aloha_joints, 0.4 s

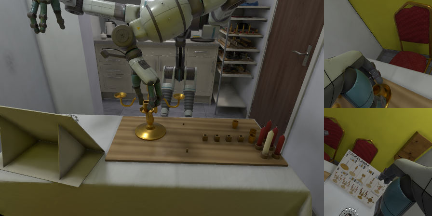R joints 32 97 13 114 89 -72 26, 604 -509 486, 0 0 -100, 100 0 0, 119, tips 21 -14 152, 30 130 154, 6 130 155. L joints 131 5 -117 85 86 -94 138, 757 -67 238, -3 0 -100, -47 -88 1, 31, tips 22 -33 153, 33 -83 154, 9 -84 154. Torso joints 457. Base. Camera 1419 96 565, -88 -14 -46, -16 99 1
[2.294, 0.085, -2.049, 1.485, 1.493, -1.645, 2.403, 0.26, 0.022, -0.033, 0.153, 0.033, -0.083, 0.154, 0.009, -0.084, 0.154, 0.566, 1.692, 0.235, 1.983, 1.552, -1.262, 0.460, 1.00, 0.021, -0.014, 0.152, 0.030, 0.130, 0.154, 0.006, 0.130, 0.155, 0.457, 0.000, 0.000, 0.000]

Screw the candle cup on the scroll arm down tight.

[2.303, 0.104, -2.051, 1.524, 1.448, -1.607, 2.339, 0.17, 0.022, -0.038, 0.153, 0.033, -0.078, 0.154, 0.009, -0.078, 0.154, 0.565, 1.693, 0.236, 1.984, 1.552, -1.262, 0.461, 1.00, 0.021, -0.014, 0.152, 0.030, 0.130, 0.154, 0.006, 0.130, 0.155, 0.457, 0.000, 0.000, 0.000]
